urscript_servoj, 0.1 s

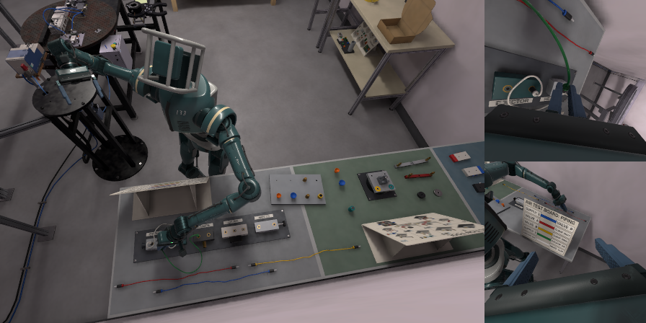R joints 62 79 -8 116 -49 87 -36, 331 -261 1361, 35 74 -58, 93 -19 32, 110. L joints 80 62 -94 94 80 -38 89, 581 288 994, 55 -30 -78, 62 -48 62, 12. Torso joints 481. Base. Camera 527 656 2099, -40 -27 -88, -59 81 3
servoj([1.0751, 1.3807, -0.1318, 2.0222, -0.8492, 1.5209, -0.6241]) # right
rq_move(0) # right
servoj([1.3914, 1.0798, -1.6464, 1.6370, 1.4039, -0.6693, 1.5509]) # left
rq_move(227) # left
set_torso([0.481])
set_base([0.000, 0.000, 0.0000])

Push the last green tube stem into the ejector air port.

servoj([1.4071, 1.1243, -1.6641, 1.7282, 1.2917, -0.6846, 1.4387]) # left
rq_move(254) # left
set_base([0.000, 0.000, 0.0005])
